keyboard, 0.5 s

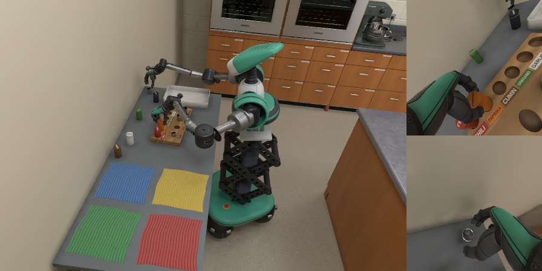R -319 1110 1959, -13 99 -11, -64 0 77, 54, tips 15 12 124, 24 81 125, 7 81 125, -10 40 66, -22 39 60. L -189 1098 1496, 0 100 0, 88 0 -48, 33, tips 15 -20 124, 24 -67 125, 6 -68 125, -10 -43 56, -22 -42 51. Base. Camera 1190, 4 62 78, 100 -7 0

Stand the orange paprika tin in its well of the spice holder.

R> x1 L> d1 f10 w1 x15
